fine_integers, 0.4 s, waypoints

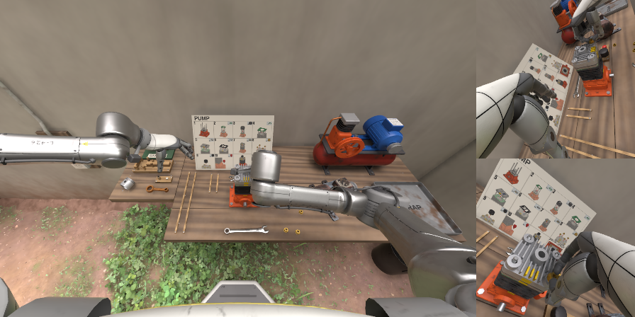R 528 -69 221, 0 -2 -100, 99 -10 0, 1, tips 18 39 122, 19 63 123, 7 49 68, -11 47 60. L 548 235 280, 0 0 -100, -62 79 0, 104, tips 9 10 133, 25 -111 135, 7 -113 136, -11 -113 132. Base. Head 0 49. Camera 133 2 781, 66 0 -75, 0 -100 0
52790,-6932,22134,23242,20945,-139,148,1773,3860,12189,1881,6347,12332,706,4910,6758,-1084,4704,6013,54788,23526,27973,-10270,29666,-18,10370,875,1006,13304,2467,-11119,13526,669,-11270,13559,-1129,-11296,13156,0,0,0,10,8499

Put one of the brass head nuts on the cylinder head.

52790,-6932,22334,21261,23121,-24,433,1748,3618,12205,1865,6561,12389,708,4912,6750,-1082,4709,6009,54827,23516,27929,-10267,29719,-6,10313,922,859,13307,2467,-11220,13518,662,-11260,13578,-1125,-11315,13151,-9,32,2,15,8498
